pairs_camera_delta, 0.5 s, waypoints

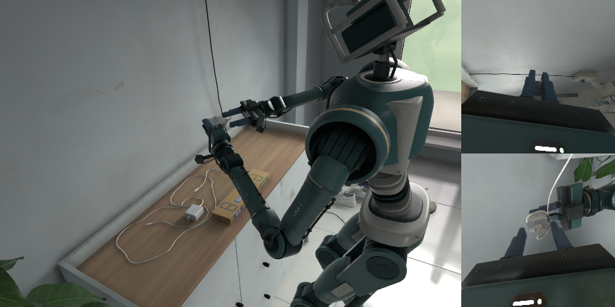R -5 -126 1214, -89 29 -35, 45 65 -61, 50. L -89 -106 1189, -45 -67 59, 5 -68 -73, 13. Base. Camera 809, -8 -86 -50

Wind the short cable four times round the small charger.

R: position x=+0 y=+0 z=+0 rotation rx=-0.1 ry=+0.0 rz=+0.0 | L: position x=+12 y=-3 z=+4 rotation rx=+0.0 ry=-0.1 rz=+0.1 grip=-13 | base forward=+0 left=+0 turn_left=+0.0
